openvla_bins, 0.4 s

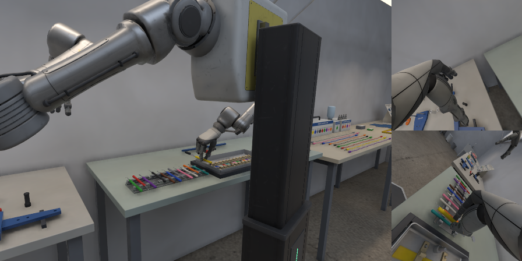R 37 130 1128, -19 92 35, -83 4 -56, 0, tips 17 39 134, 18 61 136, 7 48 72, -11 45 64. L -439 -67 789, -1 98 18, 77 13 -63, 104, tips 9 10 133, 25 -112 135, 6 -113 135, -11 -113 131. Base. Camera 1261, 2 -98 -18

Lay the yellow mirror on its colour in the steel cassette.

175 137 165 127 129 128 0 128 128 128 128 128 128 128 128 128 128 128 128 128 128 128 128 128 128 255 128 128 128 128 128 128 128 128 128 128 128 128 128 128 128
